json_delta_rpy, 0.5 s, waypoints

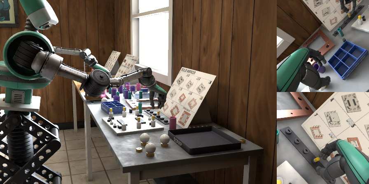R 678 27 832, -3 0 -100, 94 34 -3, 26, tips 15 26 124, 23 68 125, 7 67 126, -10 40 66, -22 39 60. L 442 347 913, 1 -1 -100, -98 19 -1, 37, tips 15 -21 124, 24 -73 125, 6 -72 125, -10 -40 66, -21 -39 60. Base. Camera 125 -1491 1222, 28 94 -19, 96 -28 -1

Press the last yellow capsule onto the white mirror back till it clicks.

{"right": {"position": {"x": 7.2, "y": 9.1, "z": -13.9}, "rotation": {"roll": 0.5, "pitch": -0.5, "yaw": 0.1}, "grip": 0.28, "thumb": {"thumb_x": 0.1, "thumb_y": -0.5, "thumb_z": 0.0}, "index": {"index_x": 0.0, "index_y": 0.3, "index_z": 0.0}, "ring": {"ring_x": 0.1, "ring_y": 0.1, "ring_z": 0.5}, "little": {"little_x": 0.6, "little_y": 0.6, "little_z": -0.6}}, "left": {"position": {"x": 1.0, "y": 13.6, "z": -0.4}, "rotation": {"roll": -0.1, "pitch": -0.1, "yaw": 0.5}, "thumb": {"thumb_x": 0.1, "thumb_y": -0.1, "thumb_z": 0.0}, "index": {"index_x": -0.1, "index_y": 0.2, "index_z": 0.3}, "middle": {"middle_x": -0.2, "middle_y": 0.1, "middle_z": 0.6}, "ring": {"ring_x": 0.0, "ring_y": -0.1, "ring_z": -0.1}, "little": {"little_x": 0.3, "little_y": -0.1, "little_z": -0.7}}, "base": {"forward": 0.0, "left": 0.1, "turn_left": 0.0}}
